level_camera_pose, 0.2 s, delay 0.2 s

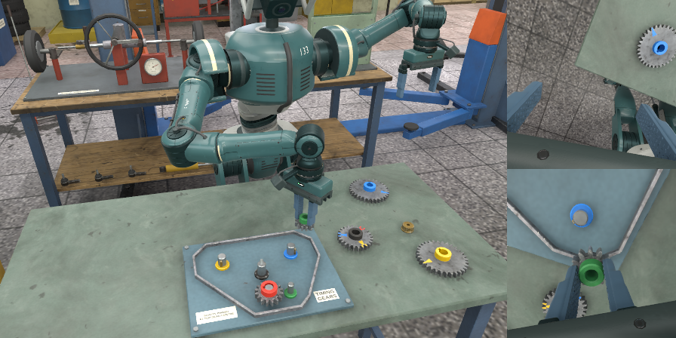R 119 624 798, 0 100 1, -72 0 69, 27. L 481 444 1173, 0 100 0, -93 0 -38, 110. Base. Camera 1572, -1 52 85, 100 1 0
R530656450500600501428500569027 L620611543500600500407500462110 B500500500

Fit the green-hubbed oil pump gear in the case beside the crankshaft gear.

R522656422500600500435500576000
